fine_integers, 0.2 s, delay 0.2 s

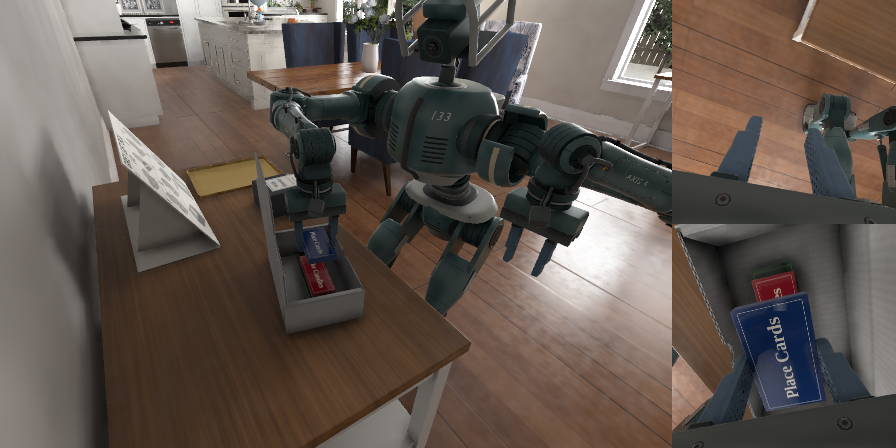R 488 47 117, -1 0 -100, 91 -42 0, 57. L 283 375 161, 1 0 -100, -2 -100 0, 41. Base. Camera 855 511 551, -56 -62 -55, -75 66 2
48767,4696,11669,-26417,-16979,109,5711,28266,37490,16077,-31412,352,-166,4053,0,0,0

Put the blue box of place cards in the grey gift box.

48841,4651,7056,-26413,-16984,127,4762,28260,37478,16079,-31413,351,-165,4052,-3,-3,-1
